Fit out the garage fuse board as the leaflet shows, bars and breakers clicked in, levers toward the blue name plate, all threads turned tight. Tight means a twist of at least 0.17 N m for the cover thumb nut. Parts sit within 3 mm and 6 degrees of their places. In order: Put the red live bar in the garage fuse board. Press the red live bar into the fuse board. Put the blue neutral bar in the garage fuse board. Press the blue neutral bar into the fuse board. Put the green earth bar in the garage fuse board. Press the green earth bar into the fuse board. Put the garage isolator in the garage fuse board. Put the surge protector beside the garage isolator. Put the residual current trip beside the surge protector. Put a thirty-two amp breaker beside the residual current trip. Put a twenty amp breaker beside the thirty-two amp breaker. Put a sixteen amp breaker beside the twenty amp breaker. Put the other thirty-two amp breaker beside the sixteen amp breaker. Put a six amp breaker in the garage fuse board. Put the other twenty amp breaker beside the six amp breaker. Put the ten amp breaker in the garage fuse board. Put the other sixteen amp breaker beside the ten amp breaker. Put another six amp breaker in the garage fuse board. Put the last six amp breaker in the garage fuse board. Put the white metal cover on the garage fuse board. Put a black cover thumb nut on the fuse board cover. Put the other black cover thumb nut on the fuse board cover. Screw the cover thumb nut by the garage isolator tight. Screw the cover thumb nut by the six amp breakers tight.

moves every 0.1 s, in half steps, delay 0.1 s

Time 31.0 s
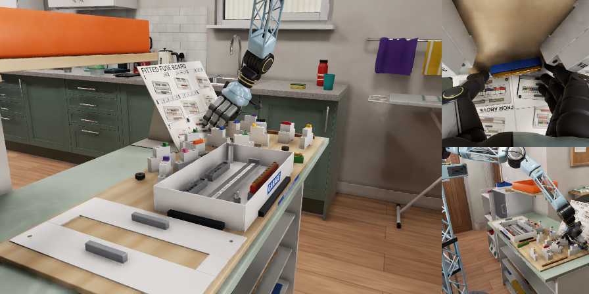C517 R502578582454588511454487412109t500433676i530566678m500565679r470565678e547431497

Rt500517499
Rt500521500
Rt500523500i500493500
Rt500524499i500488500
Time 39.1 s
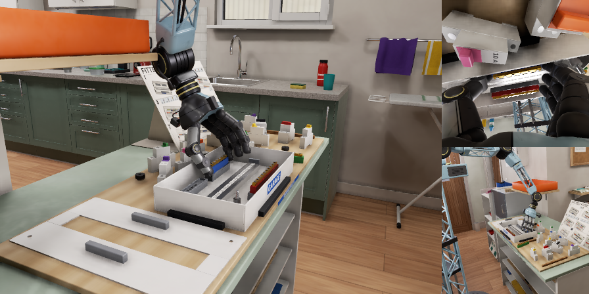C517 R503573466546587482559485579105t500439675i530561679m500567679r470567677e500415424

Rt500495501m500498500r500497501
hold
Rt500498500m500498500r500498500
R500496500t500501500m500500499
R500484500t500505500i500496500m500497500r500496500
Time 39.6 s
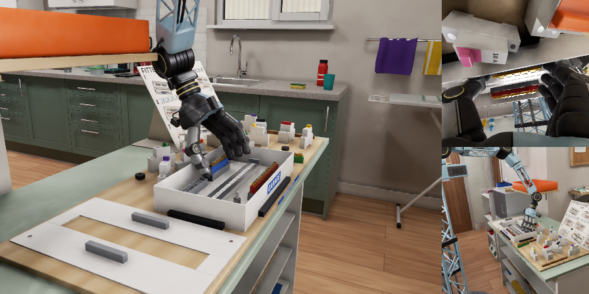C517 R503573466546587482559485579107t500435676i530563679m500565678r470564678e500414424

R500472500t500508500i500493500m500494500r500493500
R500466500t500510500i500490500m500490500r500490500
R502470499t500508500i500489500m500489500r500489500
R500480500502502499500t500506500i500489500m500489500r500489500
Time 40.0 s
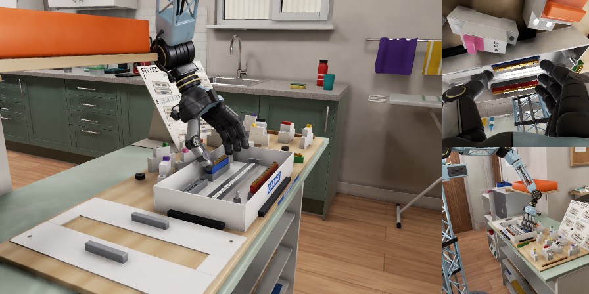C517 R503567466546587482559485579089t500444676i530553679m500556678r470555678e500409423

R498488501502504499500t500504500i500489500m500489500r500489500
R500496500502506499500t500505500i500489500m500488500r500489500
R500498500503506501500t500507500i500489500m500488500r500488500
R500500500503506501500t500510500i500488500m500488500r500488500
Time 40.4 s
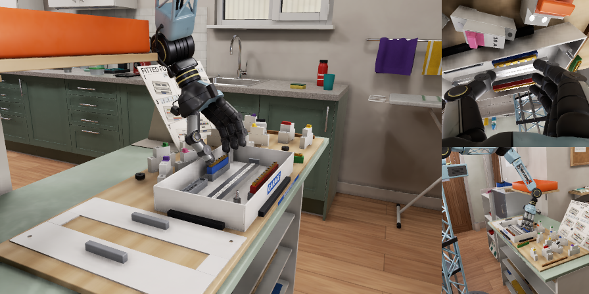C517 R503566466545587482562484577069t500449676i530540679m500542678r470541678e500408422

Rt500511500i500494500m500489500r500495500
R501500502502504499500t500512500i500495500m500495500r500495500
R501500502502506499500t500501500m500499500r500499500
R500500500503506501500t500507499i500494499m500495499r500493499
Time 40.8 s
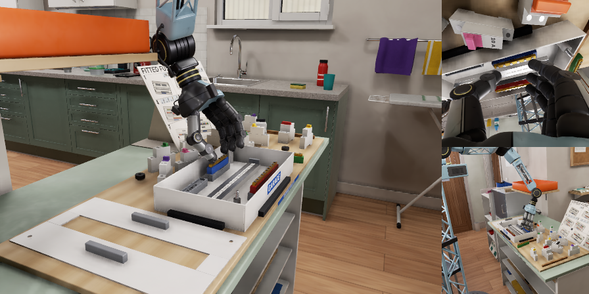C517 R503566466545588482565483574050t500460676i530532679m500533678r470534678e500408422

R499500498503504501500t500502500i500499500m500498500r500498500
R499500498503504501500t500505500
R498500501502506499500t500504500i500499500m500499500r500499500
R498500501502506499500t500513497i500494498m500494498r500493498
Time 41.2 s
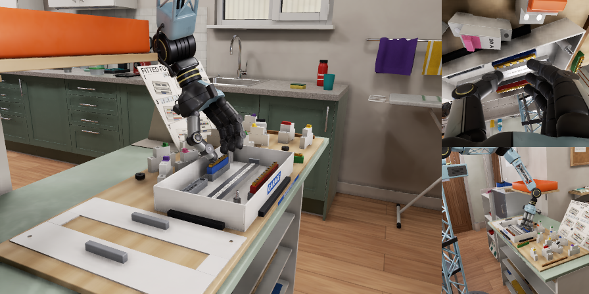C517 R503566466544588482567482572044t500464676i530531678m500531678r470531678e500408422

R498500501502504499500t500502500i500501500m500501500r500501500
R500500500503504501500r500502500
R500498500503504501500r500504501
Rm500501500
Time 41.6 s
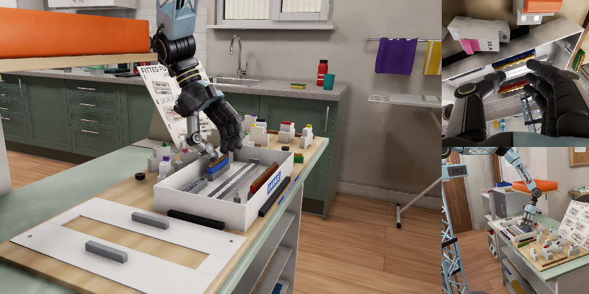C517 R503566466543588482569480569041t500467676i530531678m500531678r470531678e499408421

R500500500500502500500
hold
hold
hold
R500506500
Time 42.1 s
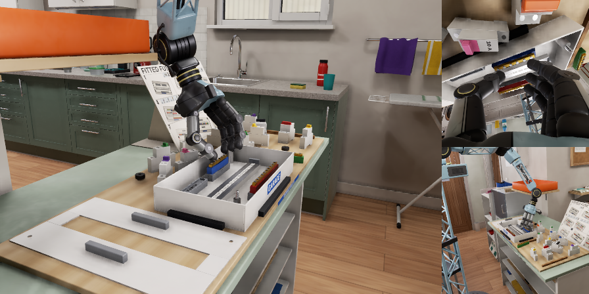C517 R503566466543588481570480569041t500467676i530531678m500531678r470531678e499408422

R500514500500502500500
R503520498
R504524500
R506530499
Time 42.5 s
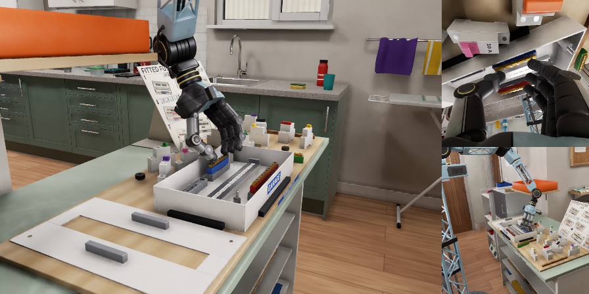C517 R502567466543588481570481568040t500468675i530533678m500531678r470531678e500409422

R508534497t500498501i500499500
R509534499
Rt500496502i500497501
Rt500499501i500499501m500499500r500499500
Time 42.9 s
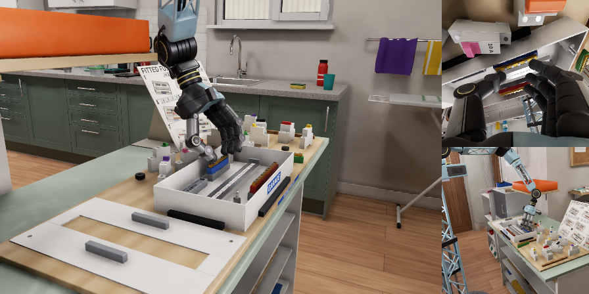C517 R502567466542589481571481568039t500469674i530534677m500531678r470531678e500409422

Rt500504500i500497500m500497499r500496499
Rt500508499i500495500m500495499r500494499
R507524503500500496500t500504500i500498501m500499500r500499500
R505510504t500487503i500510503m500515502r500515502
R503496505t500470503i500523502m500531502r500531502e499498506
